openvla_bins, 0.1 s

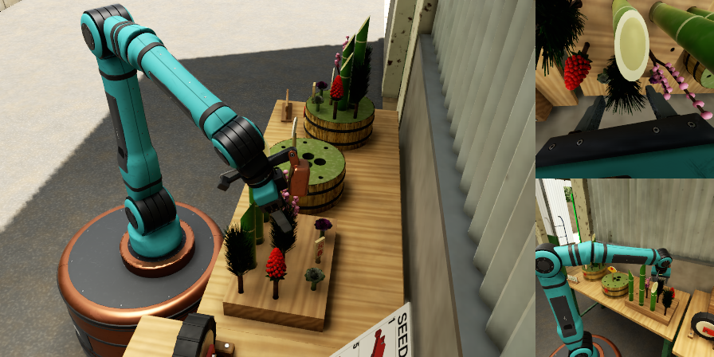R 36 81 1080, 42 68 60, -11 -62 78, 71. Camera 971, 0 -79 -62

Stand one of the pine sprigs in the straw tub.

129 131 131 128 128 128 155
